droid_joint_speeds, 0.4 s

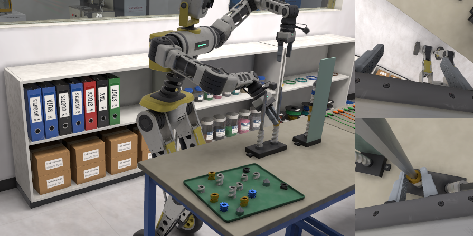R joints 78 15 -99 104 -147 82 94, 491 9 127, 67 3 -74, 5 -100 0, 26. L joints -19 126 29 109 124 -84 33, 378 317 333, 0 0 -100, 0 -100 0, 110. Torso joints 400. Base. Camera 1030 -1572 741, -51 78 -36, 83 56 4

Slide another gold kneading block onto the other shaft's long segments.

[0.01, 0.01, 0.01, 0.06, 0.01, 0.04, 0.02, 0.67, 0.00, 0.00, 0.00, 0.00, 0.00, 0.00, 0.00, 0.00, 0.000, 0.000, 0.000, 0.000]
